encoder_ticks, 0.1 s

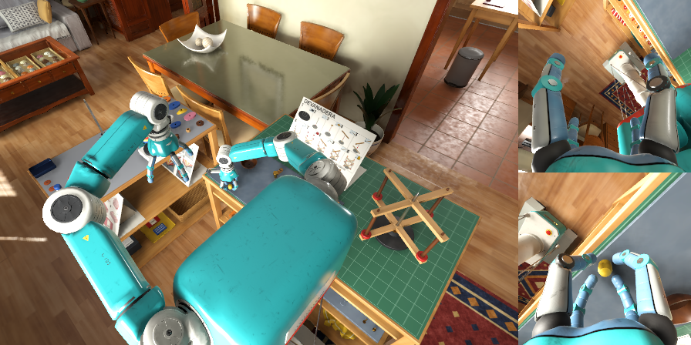R joints 55 41 -72 64 -106 68 -56, 530 -301 27, 1 0 -100, -1 -100 0, 36, tips 0 -24 123, 24 0 123, 0 25 123, -25 0 123. L joints 111 25 -64 75 -71 105 -12, 419 -12 490, 1 0 -100, 0 -100 0, 126, tips 0 73 123, 73 0 123, 0 -73 123, -73 0 123. Torso joints 556. Base. Camera -184 231 1133, 45 -47 -76, -74 -68 -2
2676,2513,1233,2771,844,2818,1413,36,0,-24,123,24,0,123,0,25,123,-25,0,123,3313,2331,1317,2905,1239,3239,1912,126,0,73,123,73,0,123,0,-73,123,-73,0,123,556,0,0,2048

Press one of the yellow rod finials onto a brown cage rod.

2677,2519,1233,2779,845,2821,1417,36,0,-24,124,25,0,123,0,25,123,-25,0,123,3313,2331,1317,2905,1239,3239,1912,126,0,73,123,73,0,123,0,-73,123,-73,0,123,556,0,0,2048
